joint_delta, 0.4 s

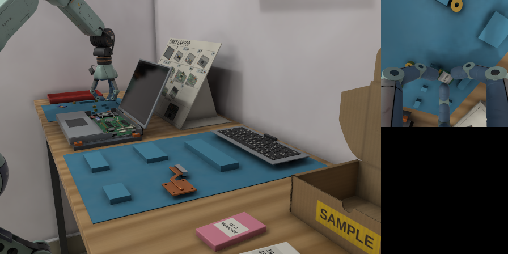R joints -36 35 85 -8 52 45, 442 329 21, 1 -1 -100, 100 -8 1, 23, tips 0 -19 132, 18 9 133, -17 9 132. Torso joints 210. Base. Camera 99 -1183 345, 41 87 -28, 90 -43 -2

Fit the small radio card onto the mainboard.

R540380633501475465485t500501500i496499498m503500498 B500500500
